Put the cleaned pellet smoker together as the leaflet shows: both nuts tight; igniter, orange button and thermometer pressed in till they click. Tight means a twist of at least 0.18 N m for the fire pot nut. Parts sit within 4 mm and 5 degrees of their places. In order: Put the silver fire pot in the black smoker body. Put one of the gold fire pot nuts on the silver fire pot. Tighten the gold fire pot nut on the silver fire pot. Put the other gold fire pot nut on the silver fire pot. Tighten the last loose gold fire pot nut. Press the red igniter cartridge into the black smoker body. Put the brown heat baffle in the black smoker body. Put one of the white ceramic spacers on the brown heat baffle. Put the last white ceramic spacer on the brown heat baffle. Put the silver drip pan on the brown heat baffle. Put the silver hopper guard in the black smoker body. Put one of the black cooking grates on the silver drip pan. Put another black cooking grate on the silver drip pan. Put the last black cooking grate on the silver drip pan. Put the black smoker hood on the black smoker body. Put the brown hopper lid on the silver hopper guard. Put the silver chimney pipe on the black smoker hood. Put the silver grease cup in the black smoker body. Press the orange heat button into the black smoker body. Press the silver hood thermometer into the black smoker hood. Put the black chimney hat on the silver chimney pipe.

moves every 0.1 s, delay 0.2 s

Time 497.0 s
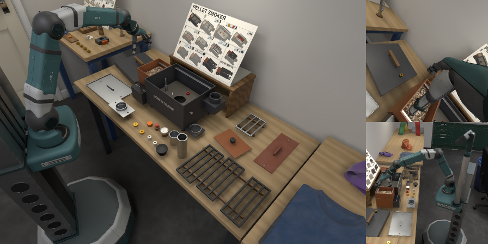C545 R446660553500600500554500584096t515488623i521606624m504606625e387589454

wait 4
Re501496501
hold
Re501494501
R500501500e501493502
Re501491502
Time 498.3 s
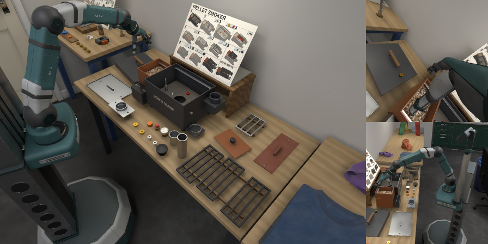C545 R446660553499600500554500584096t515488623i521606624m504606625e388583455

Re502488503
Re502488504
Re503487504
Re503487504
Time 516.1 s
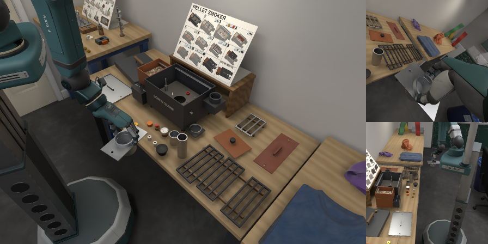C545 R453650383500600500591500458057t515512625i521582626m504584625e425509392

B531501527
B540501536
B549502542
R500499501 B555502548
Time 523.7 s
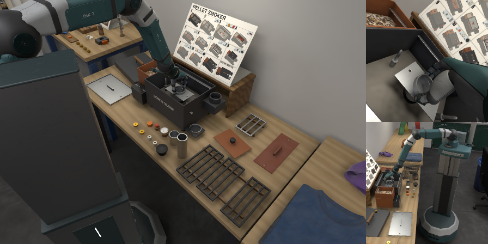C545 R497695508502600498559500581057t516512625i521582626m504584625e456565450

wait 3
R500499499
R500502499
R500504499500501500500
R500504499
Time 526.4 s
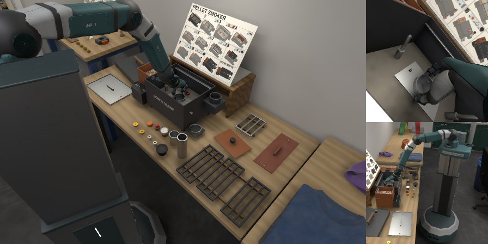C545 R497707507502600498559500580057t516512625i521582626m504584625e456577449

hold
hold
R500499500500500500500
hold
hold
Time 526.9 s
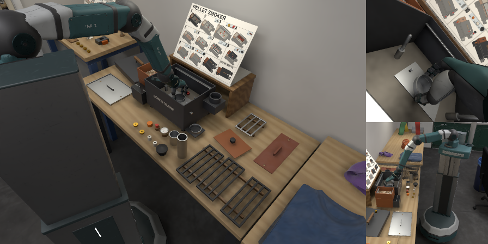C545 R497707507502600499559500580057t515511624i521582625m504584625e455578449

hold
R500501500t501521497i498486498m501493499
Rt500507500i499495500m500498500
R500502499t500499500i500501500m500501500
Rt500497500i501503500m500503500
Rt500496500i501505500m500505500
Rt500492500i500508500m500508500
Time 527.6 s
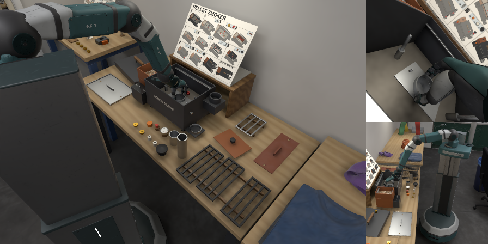C545 R497707508502600499559500580060t515509625i521583625m504585625e455578449

Rt500494500i500509500m500504500
Rt500497500i500508500m500501500
Ri500502500
Rt500501500
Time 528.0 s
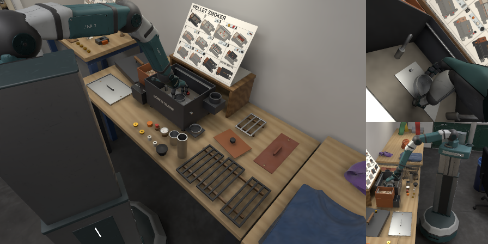C545 R497708507502600499559500580074t515503625i521591626m504591625e455578449

Ri499498500
Ri499498500
R500499500i500497500
R500489500
R500478500
R500473500
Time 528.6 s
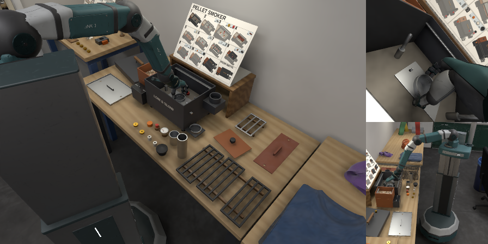C545 R497706507502600499559500580072t515503625i521590625m504590625e456576449

R499474500
R500478500
R500484500
R500492500
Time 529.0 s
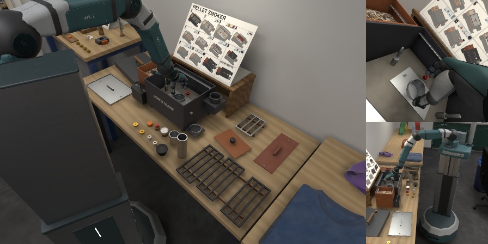C545 R497696507502600499559499580072t515503625i521590625m504590625e456567450

R500498500
hold
hold
hold
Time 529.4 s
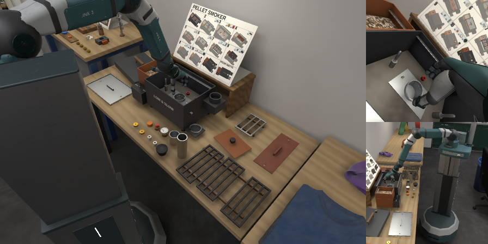C545 R497693507502600499559500580072t515503625i521590625m504590625e456563450

Rt500499500i499503500m500494499
Rt500494500i497508500m500478491
Rt500488499i495513499m501458469
Rt500486499i495512499m502461455
Ri497508498m502477460
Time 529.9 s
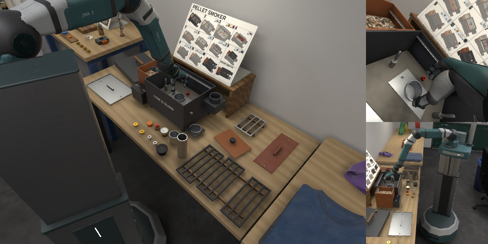C545 R497693507502600499559500580071t515500625i519595626m504576620e456563450

hold
Rm500499492
hold
Rm500500499
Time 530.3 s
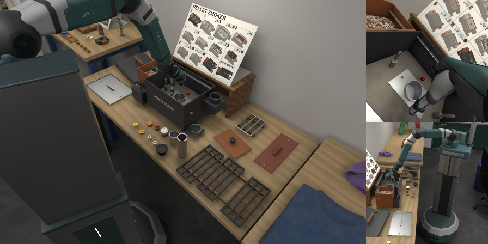C545 R497693507502600499559500580070t515488623i516602625m506544575e456563450

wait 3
R498483499t500514501i499491500
R494465498t500517501i499489500
R484458494500498500500t500515501i500489500
R473459490500497500500t500512500i500490500
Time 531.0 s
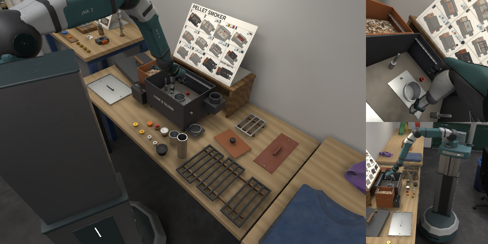C545 R497688507502600499559499580061t515495624i515597626m506544574e456560450

R464464487499497501500t500513500i500488500
R458471484499496501500t500513500i500488500
R455481480500495501500t500510500i500489500
R453492478500495501500i500495500m500500499
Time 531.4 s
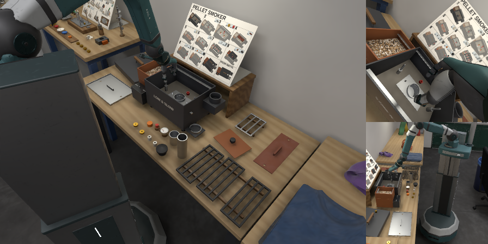C545 R482670502502600499555499583034t515514624i515580625m506544574e449536449

R455506477500495501500t500501500i500497500m500499500
R457519477500495501500t500501500i500495500m500500499
R462531478499496501500t501510498i502486497m500500498
R467537479499496501500t500501500i500500499m500501500
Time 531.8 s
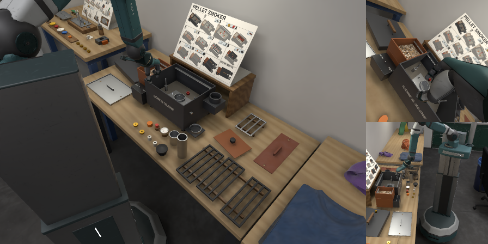C545 R465670493502600500550499587026t515519624i515575626m506543574e444531450

R471541480500497501500t500499500i500504500m500500501
R474543481500497501500
R475544482500497500500
R477545482501497500500
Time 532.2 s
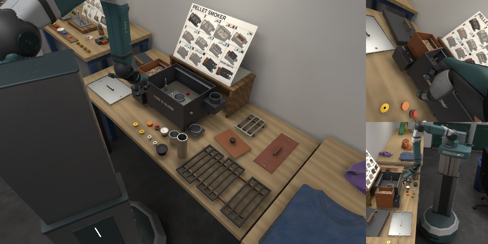C545 R450689483500600499544500590024t515520624i516574625m506544574e441548457

R480544483501498500500
R484541485500498500500
R489533491
R494523496
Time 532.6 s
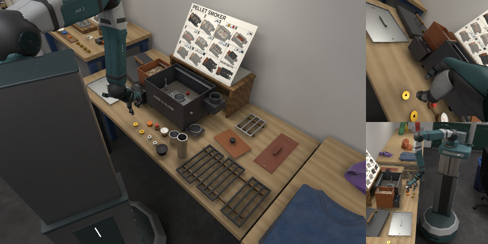C545 R441708475500600500541500591025t515520624i516574625m506543574e438568460

R498512498500500500500
hold
hold
hold
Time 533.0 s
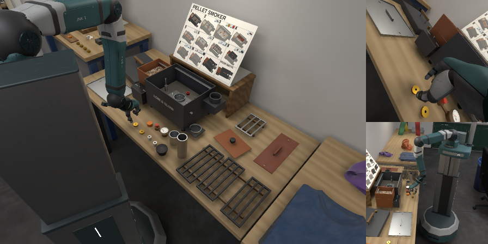C545 R440715474500600500540500592025t515520624i516574625m506543574e438575460

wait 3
R500510500
R501519500
R501521500
R501519500501501500500
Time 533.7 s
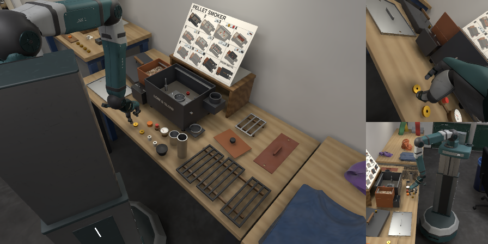C545 R440718474500600500540500592025t515520624i516574625m506543574e437577460

R500517499
R500513499500500500500
R500507500
hold
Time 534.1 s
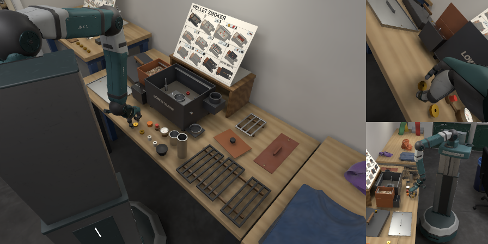C545 R440726474500600500541500591025t515520624i516574625m506543574e437585458

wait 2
Rt500505500i500496500
hold
Rt500505500
Rt500504500i500496500
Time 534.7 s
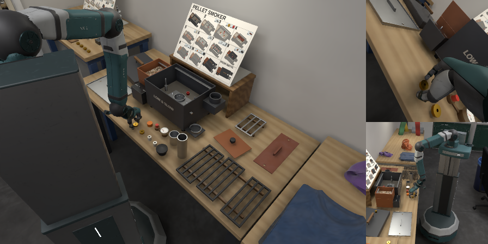C545 R440727474500600500541500591022t515522624i516573625m506543574e437587458

Rt500504500
Ri500496500
Rt500504500i500496500
Rt500504500i500496500
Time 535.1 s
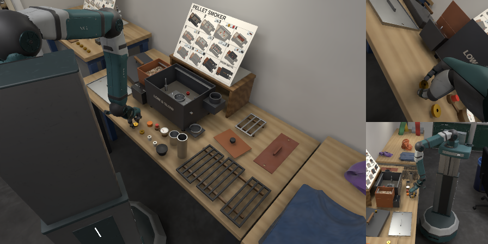C545 R440727474500600500541500591014t515527624i516568625m506543574e437587458

Rt500501500i500496500
Rt500503499i500497499
Rt501509497i501491497m500500497
Rt501515496i502487496
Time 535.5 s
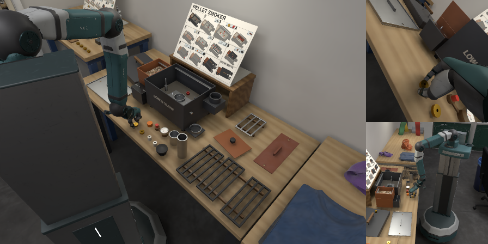C545 R440727474500600500541500591012t515528625i516566626m506543574e437587458

Rt501515496i502487496m500500497
Ri502486496m500500497
R500496500m500500497
R501489500m500500497
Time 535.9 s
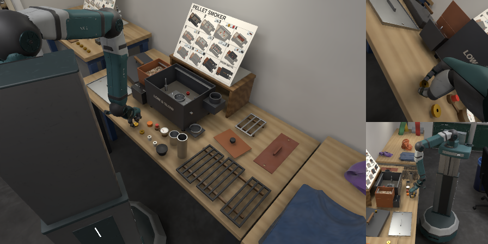C545 R440727474500600500541500591009t516530624i516565625m506544571e437587458

R501482500m500500497
R500479500
R500480500m500500497
R500483500
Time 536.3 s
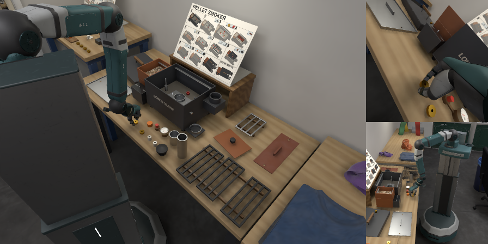C545 R440720474500600500541500591009t516530624i516565625m506544567e438580459

R500488500m500500497
R500495500
hold
Rm500501499
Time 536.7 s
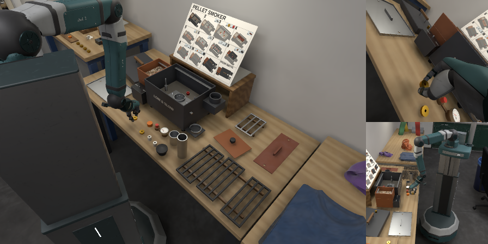C545 R440715474500600500541500591009t516530624i516565625m506544564e438575460

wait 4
R500483500
R500464500
R503453503
R506450507500501500500
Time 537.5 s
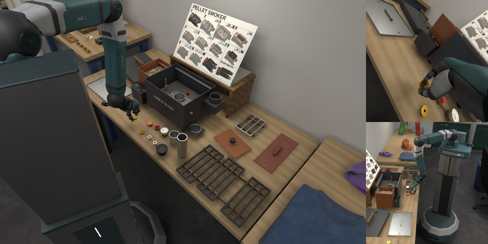C545 R440712474500600500541500591010t516530624i516565625m506545563e438572460

R511452514
R517455521500502500500
R523460526500503500500
R527466530500503500500
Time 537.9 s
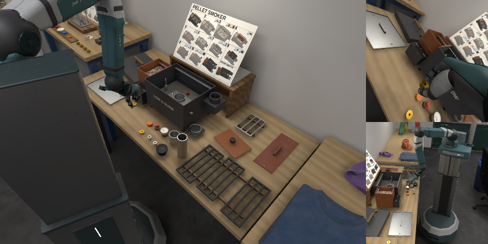C545 R443691477500600500542500591010t516530624i516564625m506545563e439551459

R531473533500503500500
R535480535500504500500
R538490536500504500500
R539499535500504500500
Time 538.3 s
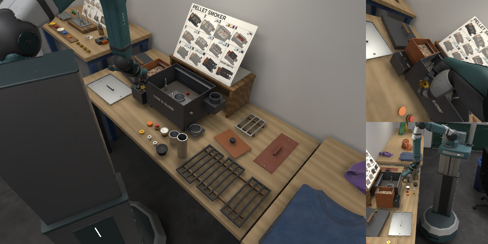C545 R456675492500600501547499588010t516530624i516564625m506545563e441535453

R539510533500504500500
R538518531500503500500
R537526527500503499500
R534532524501503499500
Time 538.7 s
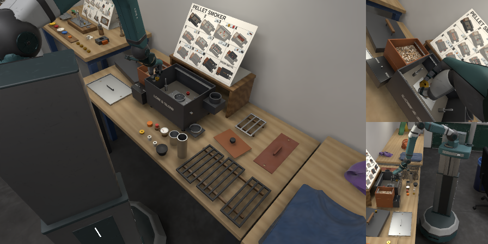C545 R473677507499600500552501586010t516530624i516564625m506545563e446543453

R526538518
R518540511501502499500
R509535505
R502526501
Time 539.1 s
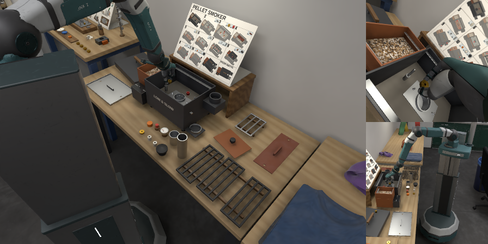C545 R485689516500600499555501584010t516530624i516564625m506545563e450559454

R500514499
hold
hold
hold
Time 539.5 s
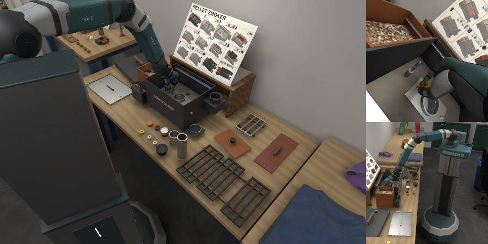C545 R488700517500600500555500583010t516530624i516564625m506545563e450572454

hold
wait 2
R500501500
R500504501
R500505501
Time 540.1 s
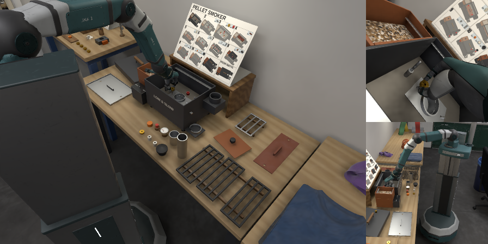C545 R488700517500600501555499583010t516530624i516564625m506545563e450572454

R500505500
R500505500500500500500
R500506500
R500506500
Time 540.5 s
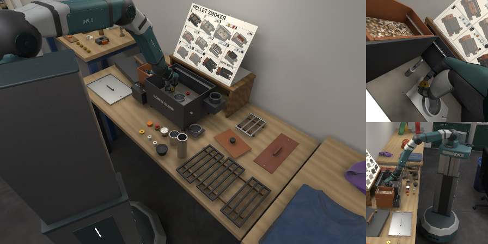C545 R488703517500600500555500583010t516530624i516564625m506545563e450575453

R500505500
R500505500
R500505500
R500505500
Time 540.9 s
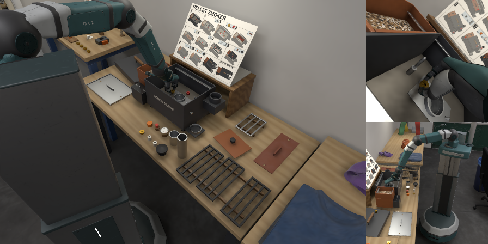C545 R488705517500600500555500583010t516530624i516564625m506545563e450578453

R500504500
Rt502515495i501487496
hold
hold
